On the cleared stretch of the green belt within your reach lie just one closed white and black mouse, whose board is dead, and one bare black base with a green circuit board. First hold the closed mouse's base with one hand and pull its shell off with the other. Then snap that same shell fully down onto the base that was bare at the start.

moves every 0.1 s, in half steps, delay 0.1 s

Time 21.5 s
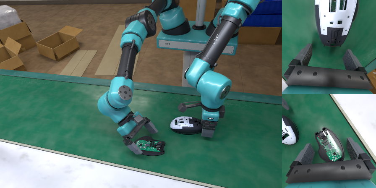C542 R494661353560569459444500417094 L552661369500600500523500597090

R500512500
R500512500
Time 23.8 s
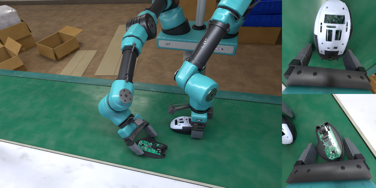C542 R494664353560569460444500417081 L542665371500600500521500598090

hold
L500500500500500500494
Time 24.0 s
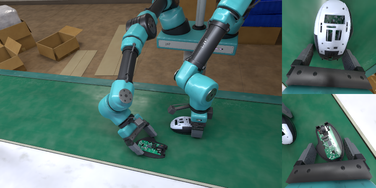C542 R494664353560569460444500417081 L542665371500600500521500598084

hold
L500500500500500500494
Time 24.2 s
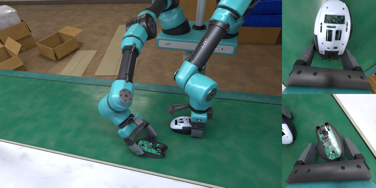C542 R494664353560569460444500417081 L542665371500600500521500598078

hold
L500500500500500500494
